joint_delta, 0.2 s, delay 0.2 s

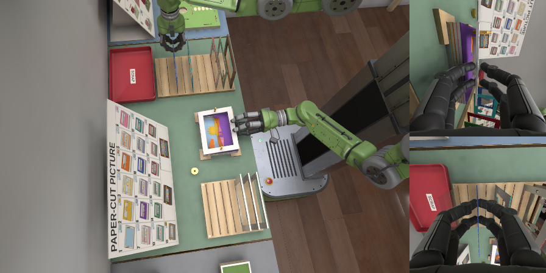R joints 13 26 37 34 140 118 -53, 614 -322 135, 0 0 -100, -100 -1 0, 0, tips 18 -5 145, 18 6 145, -18 6 145, -18 -5 145. L joints -65 -13 -4 85 71 75 88, 418 0 58, 98 0 -20, 20 0 98, 7, tips 18 11 146, 18 -12 147, -18 -12 147, -18 12 147. Torso joints 804. Base. Camera 621 342 941, -9 -34 -94, -99 13 5

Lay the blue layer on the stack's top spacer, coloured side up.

R498489530503482533484500t500528481i500460469m500461469r500539469 L491498500501498510499501t500501501i500500500m500500500r500501500 B500500500
